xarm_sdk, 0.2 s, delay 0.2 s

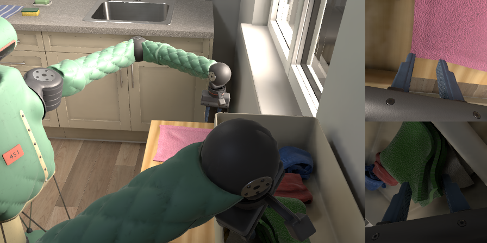R 901 -322 477, 15 44 -88, -30 -83 -47, 46. L 653 526 72, -7 -2 -100, -97 -21 7, 33. Camera 897 -751 933, -23 79 -56, 96 29 3
right.set_servo_cartesian([900.8, -322.2, 477.5, -152.2, 0.4, -20.0])
right.set_gripper_position(357)
left.set_servo_cartesian([652.8, 526.4, 71.7, 175.9, -0.3, -77.6])
left.set_gripper_position(255)

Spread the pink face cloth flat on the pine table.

right.set_servo_cartesian([894.0, -338.8, 512.0, -151.9, 0.0, -19.9])
right.set_gripper_position(388)
left.set_servo_cartesian([653.0, 526.3, 71.7, 175.9, -0.2, -77.6])
